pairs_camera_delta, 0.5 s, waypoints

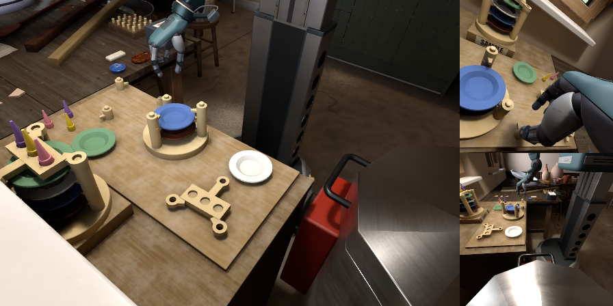R -164 -223 819, -1 77 64, -90 27 -34, 20, tips 15 23 124, 15 71 126, 7 43 74. Camera 1294, 5 -72 -70

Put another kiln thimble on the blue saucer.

position x=-42 y=+10 z=+78 rotation rx=-3.7 ry=+10.2 rz=+8.9 grip=+1 thumb thumb_x=+0 thumb_y=+0 thumb_z=+0 index index_x=+0 index_y=+0 index_z=+0 middle middle_x=+0 middle_y=+0 middle_z=+0
